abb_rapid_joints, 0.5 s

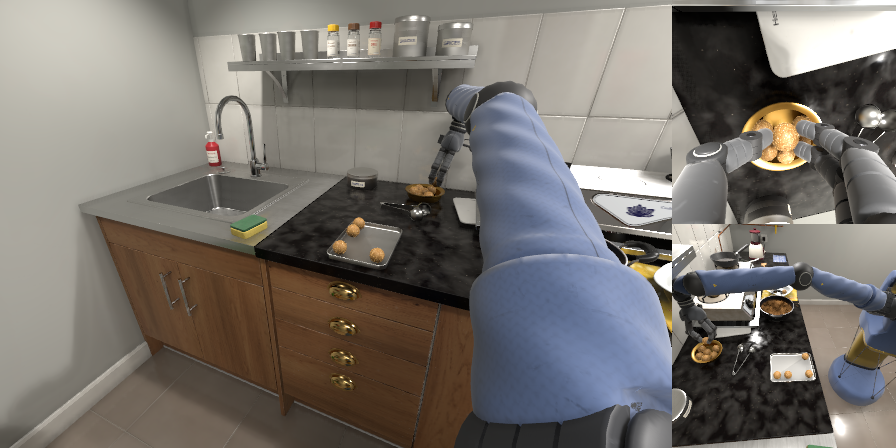R joints -50 127 -19 28 -27 90 -8, 646 -1080 81, 14 22 -96, -30 94 17, 27, tips 0 -25 176, 15 25 178, -15 24 178. Torso joints 414. Base. Head -43 26. Camera 122 -72 421, 66 -61 -44, -68 -73 0
MoveAbsJ [-49.5,126.6,-19.0,28.5,-27.4,90.1,-7.9], vmax, fine, tool0;
g_MoveTo 27.1;
Set_thumb [0.0,-25.3,175.9];
Set_index [15.2,24.8,177.7];
Set_middle [-15.2,23.9,177.8];
Set_torso [414.0];
Set_base [0.0,0.0,0.0];
Set_head [-43.0,25.7];

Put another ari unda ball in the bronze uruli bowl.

MoveAbsJ [-47.8,126.4,-19.1,31.5,-28.4,87.2,-8.8], vmax, fine, tool0;
g_MoveTo 12.5;
Set_thumb [0.0,-18.8,173.8];
Set_index [15.2,20.0,176.6];
Set_middle [-15.2,18.3,176.3];
Set_head [-42.9,25.9];
